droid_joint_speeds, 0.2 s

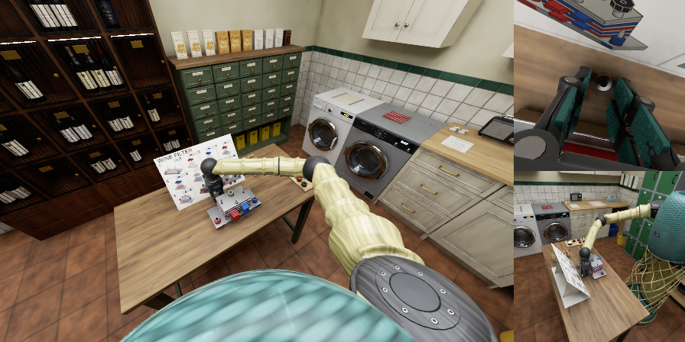R joints 66 30 95 91 69 84 50, 758 -53 26, 0 0 -100, 19 -98 0, 30. Torso joints 822. Base. Camera 126 -32 813, 66 -27 -70, -38 -92 0

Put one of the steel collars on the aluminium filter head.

[-0.01, -0.01, -0.02, -0.03, -0.01, -0.03, -0.01, 0.73, 0.000, 0.000, 0.000, 0.00]
